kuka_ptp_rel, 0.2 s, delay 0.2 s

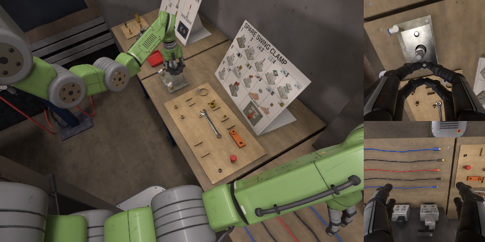R joints 14 10 71 34 117 151 13, 561 -319 270, 0 0 -100, 0 100 0, 126, tips 18 -74 147, 18 74 147, -18 74 147, -18 -74 147. L joints 26 19 29 50 139 121 -83, 543 423 100, 0 0 -100, 97 -26 0, 8, tips 19 12 146, 18 -12 145, -18 -6 144, -18 6 144. Torso joints 813. Base. Camera 299 -316 817, 15 53 -83, 88 -46 -14

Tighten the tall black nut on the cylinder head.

R: PTP_REL {A1 -0.02, A2 0.06, A3 -0.06, A4 -0.01, A5 0.01, A6 -0.02, A7 0.03}
L: PTP_REL {A1 0.20, A2 -0.28, A3 0.72, A4 -0.65, A5 0.12, A6 -0.25, A7 -7.32}
L: GRIP(6.9)
L: SET_thumb({thumb_x 0.1, thumb_y 7.7, thumb_z 2.1})
L: SET_index({index_x 0.0, index_y -9.3, index_z 2.2})
L: SET_middle({middle_x 0.0, middle_y -6.2, middle_z 1.4})
L: SET_ring({ring_x 0.0, ring_y 7.1, ring_z 2.3})
